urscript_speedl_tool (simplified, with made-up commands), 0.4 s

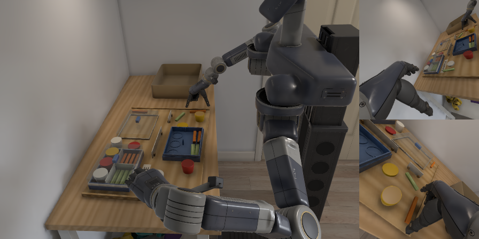R 51 728 1316, 2 100 -1, -100 2 3, 69, tips 15 -10 124, 15 104 124, 6 44 74, -10 40 66, -21 39 59. L -100 539 508, -21 91 35, 48 41 -78, 96, tips 15 12 123, 21 -106 124, 4 -106 125, -13 -107 122, -28 -104 102. Base. Camera 788, -3 52 85, 100 6 0

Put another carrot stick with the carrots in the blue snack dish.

right: speedl(in_tool([-0.007, -0.001, 0.041, -0.04, 0.01, -0.01]), a=5)
right: rq_move(72)
right: set_thumb([0.000, 0.000, 0.000])
right: set_index([0.000, 0.000, 0.000])
right: set_middle([0.000, 0.000, 0.000])
right: set_ring([0.000, 0.000, 0.000])
right: set_little([0.000, 0.000, 0.000])
left: speedl(in_tool([0.000, -0.001, 0.000, 0.00, 0.00, 0.00]), a=5)
left: rq_move(0)
left: set_thumb([0.000, 0.000, 0.000])
left: set_index([0.000, 0.000, 0.000])
left: set_middle([0.000, 0.000, 0.000])
left: set_ring([0.000, 0.000, 0.000])
left: set_little([0.000, 0.000, 0.000])
set_base([0.000, 0.000, 0.000])
